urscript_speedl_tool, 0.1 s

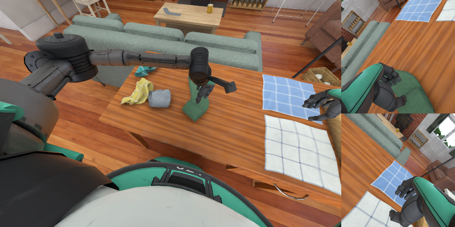R 501 381 203, 0 100 1, 26 -1 97, 40, tips 15 19 124, 21 74 125, 4 74 125, -12 75 121, -28 77 109. L 125 422 300, -13 98 -14, -67 -19 -71, 35, tips 15 -22 124, 21 -72 125, 4 -72 125, -12 -73 122, -28 -74 109. Base. Head 15 55. Camera 1277, -3 88 47, 100 3 0

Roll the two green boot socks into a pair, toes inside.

speedl(in_tool([0.000, 0.000, 0.000, 0.00, 0.00, 0.00]), a=5) # right
rq_move(150) # right
set_thumb([0.000, 0.000, 0.000]) # right
set_index([0.000, 0.000, 0.000]) # right
set_middle([0.000, 0.000, 0.000]) # right
set_ring([0.000, 0.000, 0.000]) # right
set_little([0.000, 0.000, 0.000]) # right
speedl(in_tool([0.001, 0.070, -0.012, 0.63, -0.01, -0.05]), a=5) # left
rq_move(160) # left
set_thumb([0.000, 0.000, 0.000]) # left
set_index([0.000, 0.000, 0.000]) # left
set_middle([0.000, 0.000, 0.000]) # left
set_ring([0.000, 0.000, 0.000]) # left
set_little([0.000, 0.000, 0.000]) # left
set_base([0.000, 0.000, 0.00])
set_head([0.00, 0.00])
